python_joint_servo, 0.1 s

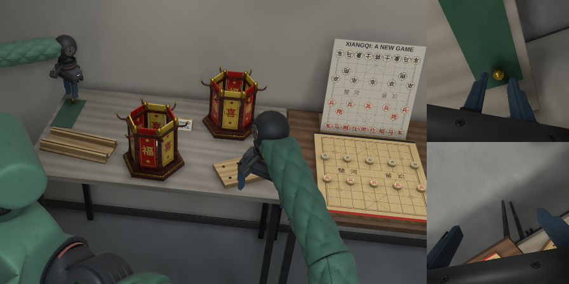R joints 150 79 -121 127 -65 106 -131, 499 -433 300, 0 -1 -100, 0 100 -1, 110. L joints 110 61 -118 85 101 -81 14, 832 554 53, 0 0 -100, 13 99 0, 30. Torso joints 462. Base. Camera -432 -790 1256, 68 37 -63, 51 -86 4
right.servo_j([2.624, 1.381, -2.116, 2.223, -1.129, 1.853, -2.290])
right.gripper.move(0.110)
left.servo_j([1.928, 1.059, -2.060, 1.484, 1.759, -1.409, 0.239])
left.gripper.move(0.030)
torso.move(0.462)
base.move(0.000, 0.000, 0.000)

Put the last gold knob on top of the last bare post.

left.servo_j([1.909, 1.060, -2.059, 1.484, 1.752, -1.394, 0.239])
